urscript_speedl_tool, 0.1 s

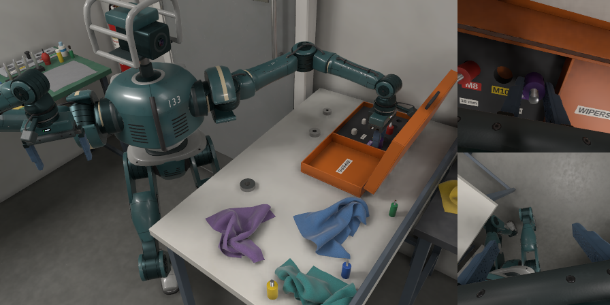R -469 588 760, 0 100 0, -98 0 -22, 110. L 433 834 1059, 0 100 0, -65 0 -76, 29. Base. Camera 879, -6 62 78, 100 9 0

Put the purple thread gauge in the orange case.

speedl(in_tool([0.000, 0.000, 0.000, 0.00, 0.00, 0.00]), a=5) # right
rq_move(0) # right
speedl(in_tool([-0.009, 0.001, 0.020, 0.00, 0.00, 0.00]), a=5) # left
rq_move(214) # left
set_base([0.000, 0.000, 0.00])
